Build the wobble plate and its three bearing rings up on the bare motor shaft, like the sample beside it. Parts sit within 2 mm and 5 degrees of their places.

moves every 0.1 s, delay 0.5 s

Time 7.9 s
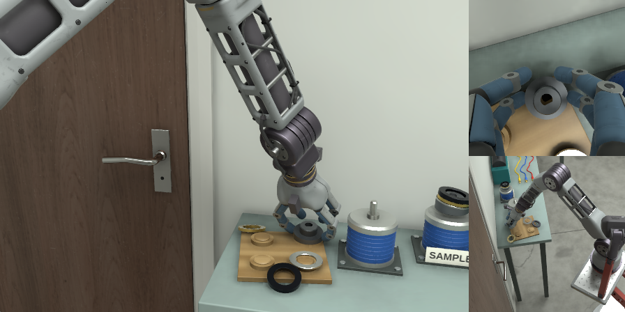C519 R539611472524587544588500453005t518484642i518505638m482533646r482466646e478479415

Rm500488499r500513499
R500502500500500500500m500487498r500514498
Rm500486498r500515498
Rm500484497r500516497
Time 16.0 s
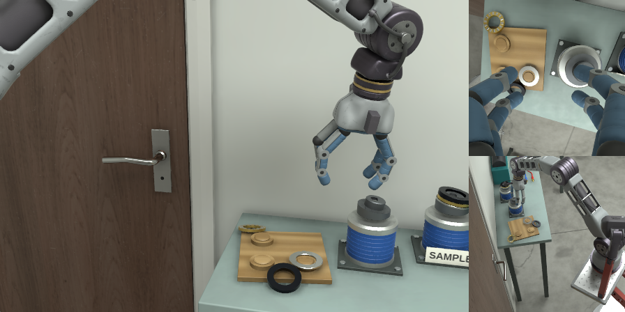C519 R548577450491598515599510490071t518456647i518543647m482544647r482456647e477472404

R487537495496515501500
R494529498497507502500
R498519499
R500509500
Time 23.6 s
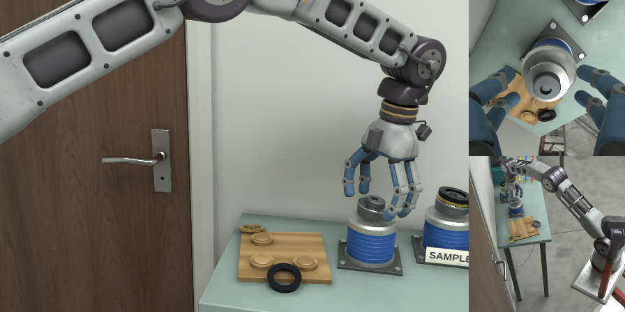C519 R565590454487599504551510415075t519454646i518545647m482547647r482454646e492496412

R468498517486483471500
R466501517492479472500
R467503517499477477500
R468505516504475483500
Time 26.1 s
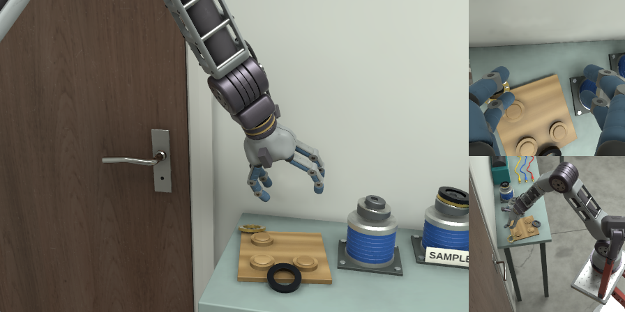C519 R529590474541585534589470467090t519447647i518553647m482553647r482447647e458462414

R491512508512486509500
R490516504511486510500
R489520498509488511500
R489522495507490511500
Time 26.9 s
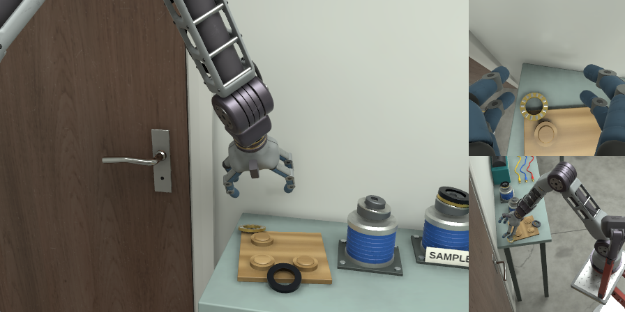C519 R514594485513577562599489493090t519447647i518553647m482553647r482447647e464467414

R500500500
R500500500
R500501500t500504500i500499500m500498500r500502500
R500507498t500508500i500495500m500495500r500505500
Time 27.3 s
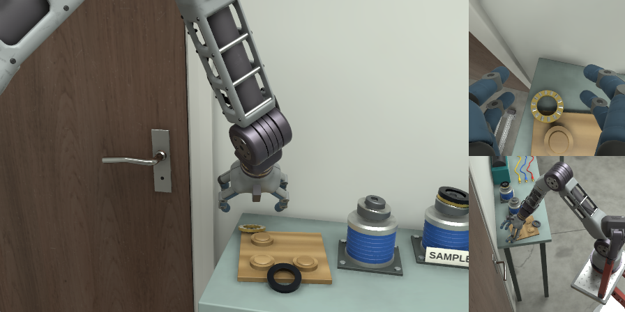C519 R511603484497574567600502503090t519447647i518553647m482553647r482447647e473474415

R500514497t500511500i500492500m500492500r500509500
R500518496t500510500i500489500m500490500r500511500
R500517496i500489500m500489500r500511500
R500513496t500504500i500488500m500488500r500511500
R500509497t500503500i500488500m500488500r500511500
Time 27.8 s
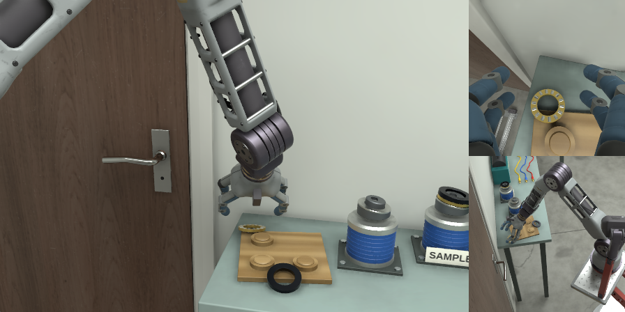C519 R510605483496574567600502503085t519450647i518552647m482551647r482449647e474475415

Rt500506500i500489500m500489500r500510500
Rt500509500i500495500m500495500r500505500
Rt500501500m500498500r500502500
Rt500505498i500490497m500487497r500512497
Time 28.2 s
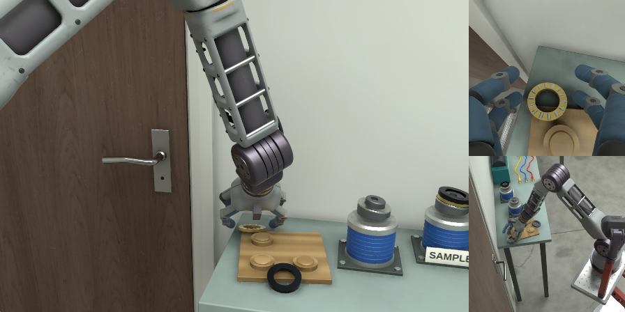C519 R511611482496574567600503503063t519460647i518539647m482539647r482462647e477479417

Rt500514496i500476492m500473492r500527492
Rt500525491i500465484m500460484r500540484
Rt500521492i500471486m500459483r500541483
Rt500491504i500519507m500495500r500504500
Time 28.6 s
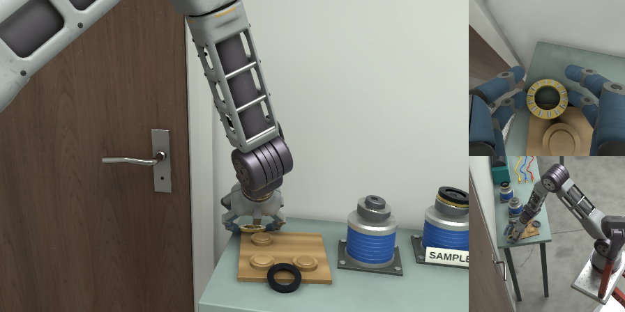C519 R511612481496574567600502503047t519467647i518530647m482534647r482466647e478480417

Ri500527512m500494501r500505501
Ri500526510m500493501
Rm500492500r500508500
Rm500491499r500510499
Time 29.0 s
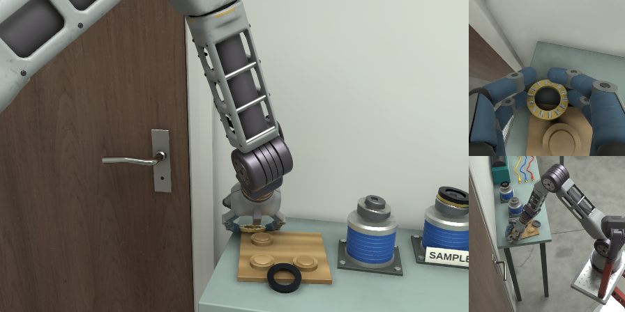C519 R511612481496574567600502503001t519486641i518503636m482533646r482468646e478480417

Rm500490498r500511498
Rm500489498r500512498
Rm500488498r500513498
Rm500487498r500514497
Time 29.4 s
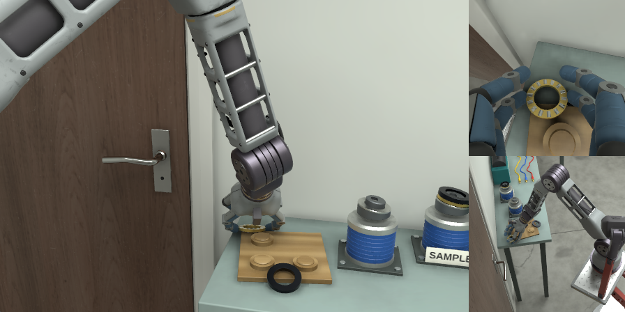C519 R511612481496574567600502503038t519472647i518526647m482533648r482466648e478480417

R500500501m500486498r500515497
R502491502501501499500m500485497r500516496
R506480502503504497500r500517496
R516467497504510496500m500484496r500518496
R526460492505517495500m500483496r500518496
R535458486505523494500m500482496r500519496
R541461481505527494500m500481495r500520495
R545464478504529495500m500480495r500521495
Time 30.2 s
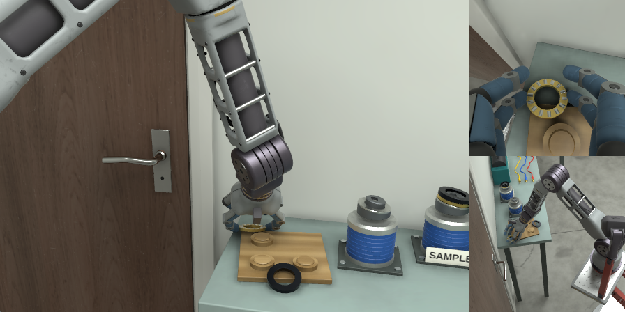C519 R511610482498574568600501502039t519472647i518527647m482533648r482467647e476477416

R547466477504530496500m500479495r500522495
R548471475505531497500m500478494r500522494
R550475474506531499500r500523494
R551480473507531502500m500477493r500524493
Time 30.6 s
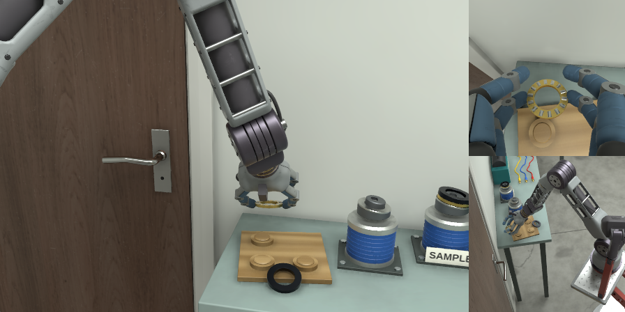C519 R523594478522568570597494476039t519472647i518527647m482533648r482467647e469467409

R551485473508529505500m500476493r500525493
R544497476508525506500m500475493r500526493
R534508480507520507500
R520515488504513506500m500474492r500527492
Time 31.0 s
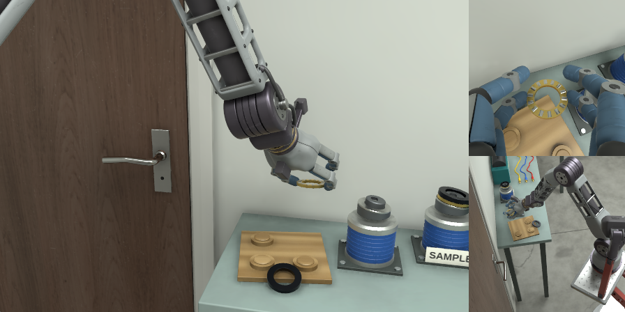C519 R541582469549563560581492442040t519472647i518528647m482533647r482467647e465463405

R508515495m500473492r500528492
R502510499500502501500m500472491r500529491
hold
Rm500471491r500530491
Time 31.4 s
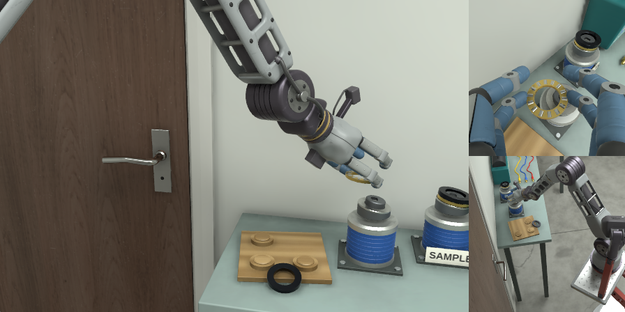C519 R563577456567561541548506413040t519472647i518528647m482533647r482467647e469465403

Rm500470490r500531490
hold
R499502500m500469490r500532489
R498504500m500468489r500533489
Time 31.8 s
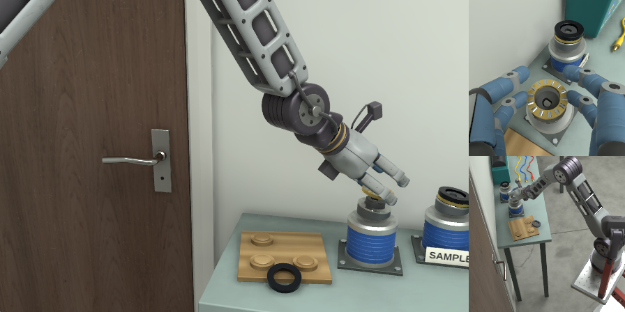C519 R567582454568563537540510409040t519472647i518528647m482532647r482467647e472467404

R498506501
R499506501m500467488r500534488
R500506500m500466488r500535488
R499505500r500536487
R499506500m500465487
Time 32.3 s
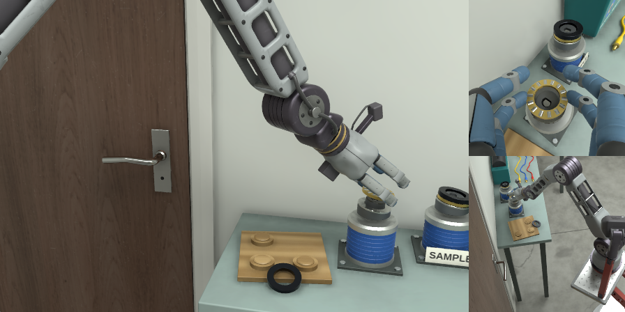C519 R567582454568563537540510409040t519472647i518528647m482532647r482468647e472467404

R499506500m500464487r500537486
R499506500
R499504500m500463486r500538486
R499504500m500462486r500539485
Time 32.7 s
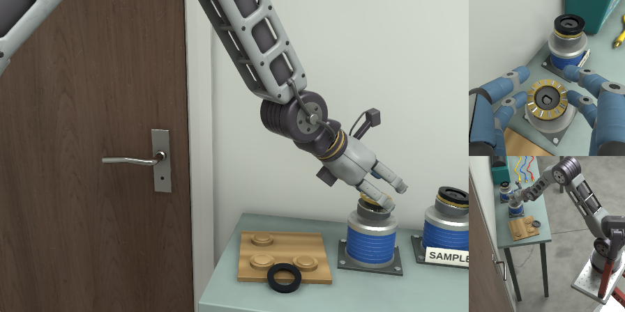C519 R566585454568563537540510409040t519472647i518528647m482532647r482468647e473469405

Rm500462485
Rm500461485r500540484
hold
Rt500496500i500505500m500464486r500537486
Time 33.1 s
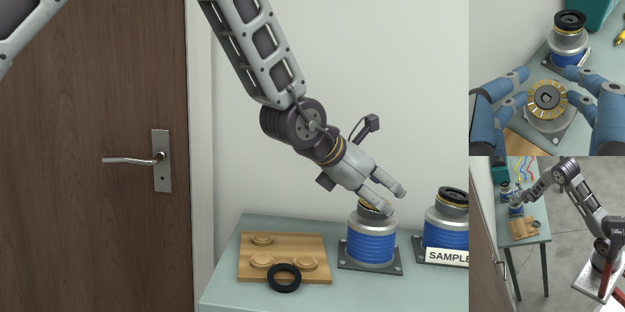C519 R566586454568563537540510409040t519472647i518528647m482532647r482468647e474470405

R499503500t500492500i500508500m500468487r500533487
Rt500489500i500511500m500472489r500529489
Rt500489500i500512500m500476491r500525491
R499502500t500489500i500512500m500481494r500519494
Rt500489500i500512500m500487497r500513496
Rt500489500i500511500m500493499r500507499
Rm500496500r500503500
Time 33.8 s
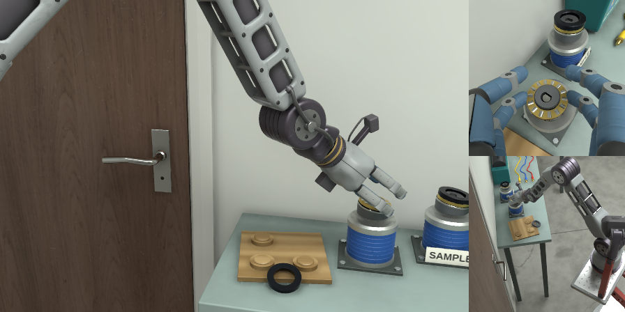C519 R566587454568563537540510409047t519468647i518531647m482532647r482468647e474470405

Rm500500501r500500501
R500502500m500504501r500496501
Rm500507501r500493501
Ri500501500m500509501r500490501
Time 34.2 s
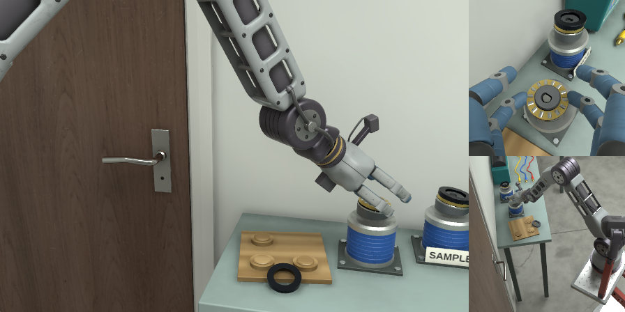C519 R566587454568563537540510409075t519454647i518545647m482533646r482468646e474470405

Rm500512500r500488500
Rm500512500r500488500
Rm500509499r500491499
hold
